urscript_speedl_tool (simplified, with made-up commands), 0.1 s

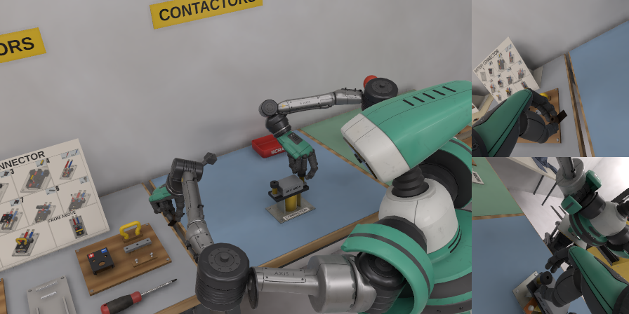R 131 775 1184, -1 100 -1, 79 1 -61, 32, tips 15 23 124, 24 70 125, 7 71 126, -10 40 66, -21 39 59. L -240 773 1008, 0 100 0, 77 0 -64, 8, tips 15 -35 124, 23 -59 125, 6 -57 125, -10 -43 56, -22 -42 51. Base. Camera 896, -5 51 86, 100 9 0

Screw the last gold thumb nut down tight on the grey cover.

right: speedl(in_tool([-0.005, 0.002, -0.002, 0.01, -0.04, -2.06]), a=5)
right: rq_move(169)
right: set_thumb([0.000, 0.000, 0.000])
right: set_index([0.000, 0.000, 0.000])
right: set_middle([0.000, 0.000, 0.000])
right: set_ring([0.000, 0.000, 0.000])
right: set_little([0.000, 0.000, 0.000])
left: speedl(in_tool([0.000, 0.000, 0.000, 0.00, 0.00, 0.00]), a=5)
left: rq_move(255)
left: set_thumb([0.000, 0.000, 0.000])
left: set_index([0.000, 0.000, 0.000])
left: set_middle([0.000, 0.000, 0.000])
left: set_ring([0.000, 0.000, 0.000])
left: set_little([0.000, 0.000, 0.000])
set_base([0.000, 0.000, 0.00])
